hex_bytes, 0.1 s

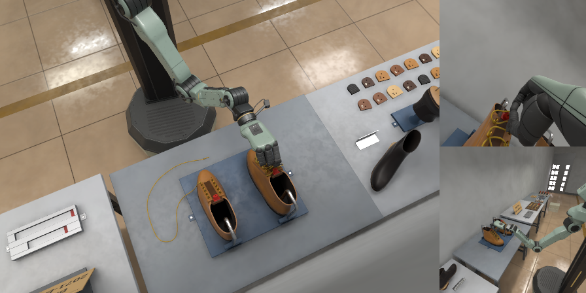R 161 1027 363, 30 70 -65, 29 -71 -64, 0, tips 22 48 127, 26 61 129, 8 54 76, -14 51 68. Camera 1236, -2 92 39, 100 2 0

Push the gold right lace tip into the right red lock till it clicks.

7F98037C8800800800FFF7FE7DA8167F782A8138007F480880080080F
